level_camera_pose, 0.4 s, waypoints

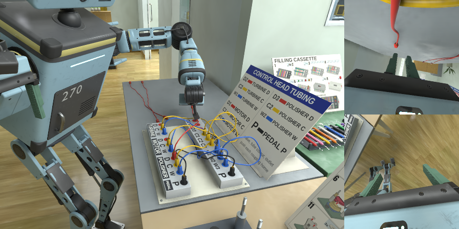R -299 213 353, 0 100 0, -37 0 -93, 110. L 91 466 1006, 0 56 83, -100 0 0, 23. Base. Camera 525, 0 47 88, 100 -1 0
R425553338500600500463500407110 L523616501500556583400500500023 B500500500

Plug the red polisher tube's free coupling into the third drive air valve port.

L527625514502556583400500503023
